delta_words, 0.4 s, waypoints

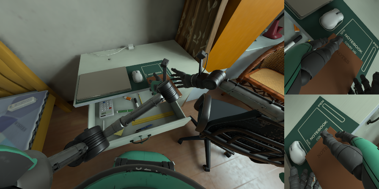R 140 392 377, -87 47 18, 43 50 75, 34, tips 69 88 87, 32 132 108, 6 141 113, -22 134 108, -47 113 94. L 121 401 371, 60 51 61, 79 -47 -39, 34, tips 69 -88 87, 32 -133 108, 6 -141 114, -21 -133 108, -46 -112 95. Base. Head 4 46. Camera 1263, -1 81 59, 100 1 0

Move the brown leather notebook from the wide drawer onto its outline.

R left 20 away 90 tipnear 1 ccw 1 tipleft 4 open 1t501500500i500500500m499501499r505482511l504483510 L right 10 away 100 tipaway 1 cw 1 tipright 4 close 1t500500500i500498498m499501500r502521513l504513508 B500501500
